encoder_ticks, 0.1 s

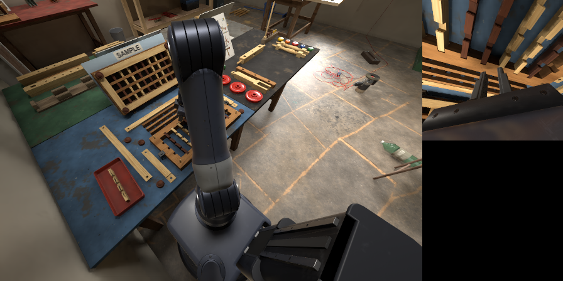R joints 32 34 96 25 39 -90, 488 -192 72, 33 12 -94, -62 77 -12, 23. Torso joints 410. Base. Head -46 56. Camera -10 101 664, 39 -41 -83, -72 -69 0
2407,2438,3141,2337,2497,1026,23,410,0,0,2048,1520,2681

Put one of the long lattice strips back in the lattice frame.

2371,2517,2985,2232,2610,990,23,410,0,0,2048,1520,2681
